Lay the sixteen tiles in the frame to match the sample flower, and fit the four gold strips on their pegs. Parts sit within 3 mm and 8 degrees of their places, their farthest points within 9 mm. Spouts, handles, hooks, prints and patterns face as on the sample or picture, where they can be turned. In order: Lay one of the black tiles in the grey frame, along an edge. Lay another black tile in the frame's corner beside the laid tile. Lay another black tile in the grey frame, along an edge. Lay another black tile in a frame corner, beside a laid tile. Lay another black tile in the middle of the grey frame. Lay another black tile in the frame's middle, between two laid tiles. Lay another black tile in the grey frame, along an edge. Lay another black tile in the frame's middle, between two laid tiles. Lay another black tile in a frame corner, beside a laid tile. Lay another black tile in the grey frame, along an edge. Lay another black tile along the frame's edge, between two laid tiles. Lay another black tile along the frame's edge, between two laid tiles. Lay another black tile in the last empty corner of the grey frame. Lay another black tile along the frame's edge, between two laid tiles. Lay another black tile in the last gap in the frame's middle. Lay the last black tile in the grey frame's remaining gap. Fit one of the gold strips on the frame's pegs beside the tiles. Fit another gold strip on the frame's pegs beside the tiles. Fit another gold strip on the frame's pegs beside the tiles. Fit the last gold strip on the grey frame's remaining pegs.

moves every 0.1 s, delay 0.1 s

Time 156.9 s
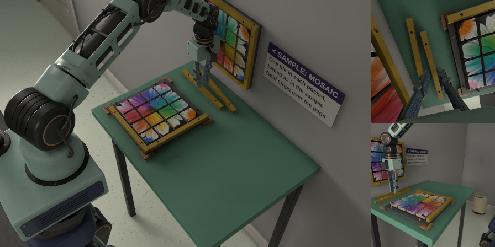C548 R517742519501600500418500443024e476623459

R501514500
R501508501
R499504500
hold
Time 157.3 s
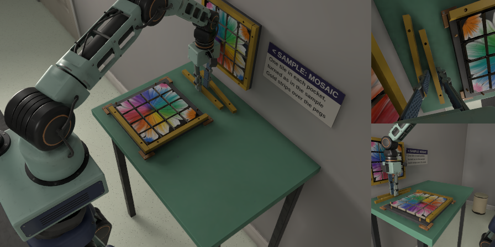C548 R518747519500600500417501443024e476625460

R500500500
hold
R500500500500500500476
hold
hold
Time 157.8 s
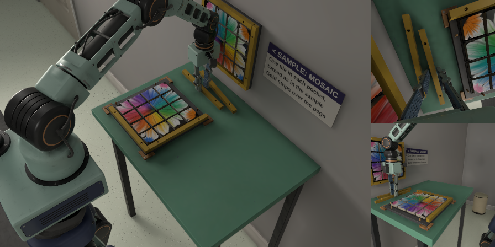C548 R518747519501600501418501443018e476625460

hold
hold
hold
R500499500
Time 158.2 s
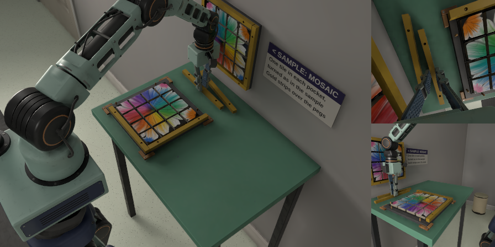C548 R518747519501600501418501443015e476625460

R500495500
R499489499
R495484496
R489482493
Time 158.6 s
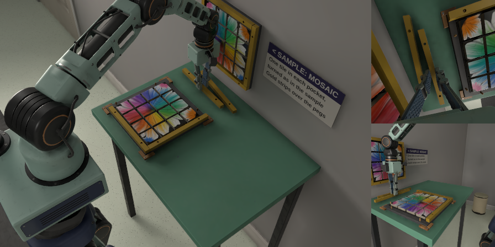C548 R517744518501600501417501443015e475621459

R480484486499499500500
R472488481499498500500
R470494479499498500500
R472499481499498501500
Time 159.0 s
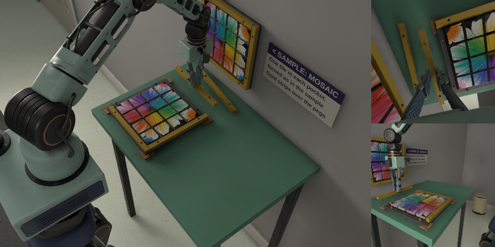C548 R508737512501600501418501442015e470608456

R480504486
R489506493
R496504497
R499502499
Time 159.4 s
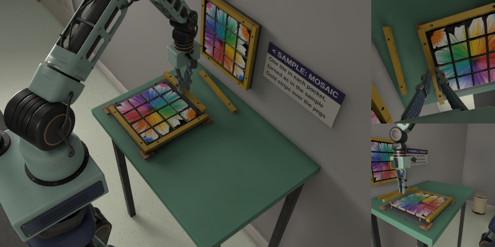C548 R500739507500600500419500441015e468606455

hold
hold
hold
R500503500501499500500
R500506500
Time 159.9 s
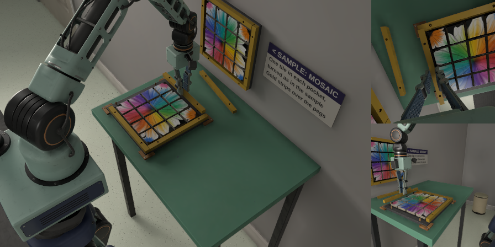C548 R500740507500600500420500441015e469606455

R500508500
R500508500
R500506500
R500505500
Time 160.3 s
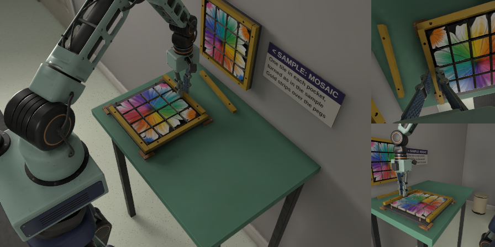C548 R500742507500600501420501440015e469608456

hold
hold
hold
R500502500500500500510
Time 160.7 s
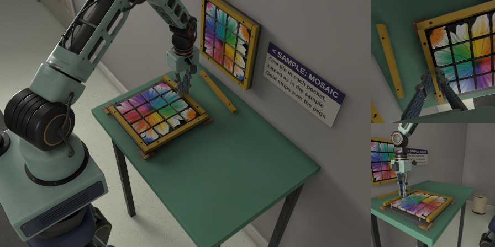C548 R500743507500600501420501440015e470608456

R500502500500500500509
hold
hold
R500497500
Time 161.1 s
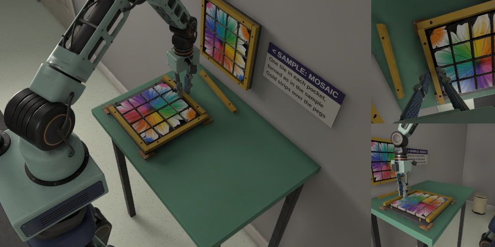C548 R500743507500600501420500440024e470608456

R501491500
R504489503
R509495507
R509503507
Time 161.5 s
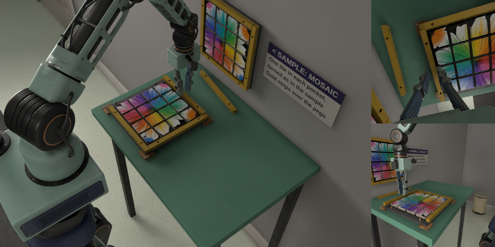C548 R503740509500600501420500440024e470607455

R505508504
R501509501
R500508500
R501504500
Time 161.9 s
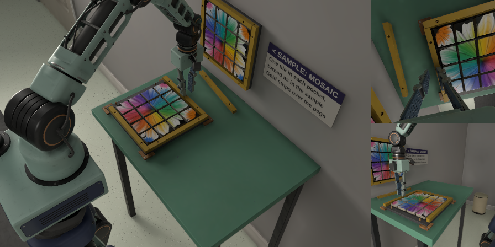C548 R503743509500600500420500440024e471610456

R500499500e495499503
R503493501500501499500e494495501
R507486502501502498500
R515486503502503496500
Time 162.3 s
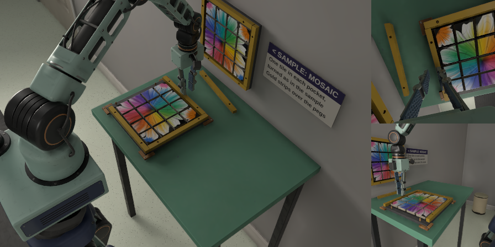C548 R505739510501600501419502441024e469608456

R523491504503504494500
R532495508505505492500
R539497509506506491500
R539501508506506491500
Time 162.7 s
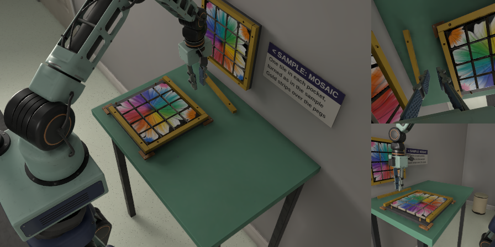C548 R518737512512599507416514448024e470608456

R533504507505505492500
R523508505504504495500
R514510503503502497500
R507510500501501498500
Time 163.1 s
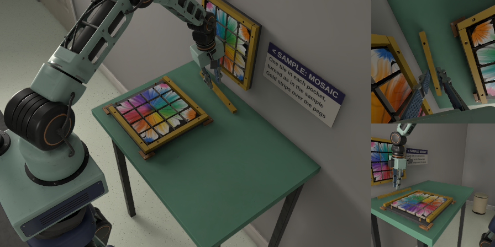C548 R529740514521597511414524454024e472613457

hold
R500501501
hold
hold
hold
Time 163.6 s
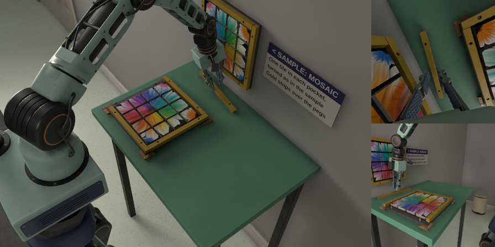C548 R529741515522597512414524454024e472614458

R501508501
R503516502
R503516501
R503510501
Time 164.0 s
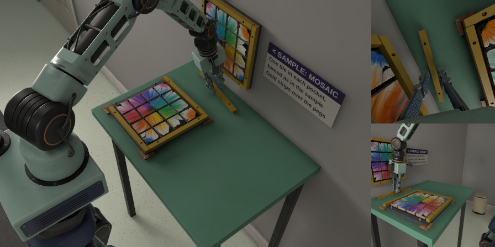C548 R530747515521597511414524454024e473618459

R501504501
R500502500
hold
hold
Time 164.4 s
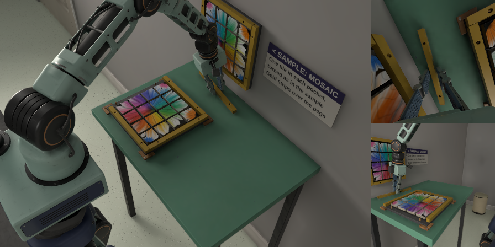C548 R530747515522597511414524454024e474619459

R500500500500500500476
hold
hold
hold
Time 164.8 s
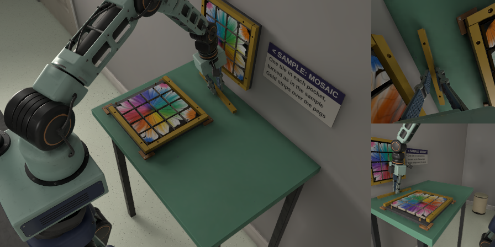C548 R530747515522597511414524454016e474619459

hold
hold
hold
hold
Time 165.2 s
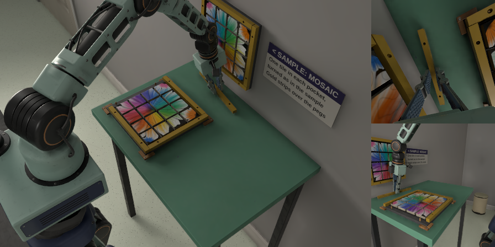C548 R530747515522597512414524454015e474619459

R499496499
R497490499
R491483498500503500500
R483481498500508501500
